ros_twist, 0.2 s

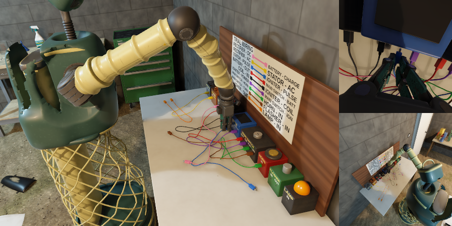R 755 -155 61, 0 1 -100, 2 -100 -1, 13. Base. Camera 355 -1246 850, 8 86 -51, 99 -14 -9

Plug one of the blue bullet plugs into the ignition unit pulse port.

twist: {linear: {x: 0.016, y: 0.010, z: 0.012}, angular: {x: 0.00, y: 0.00, z: 0.00}}
gripper: {position: 0.000}
cmd_vel: {linear: {x: 0.000, y: 0.000}, angular: {z: 0.00}}
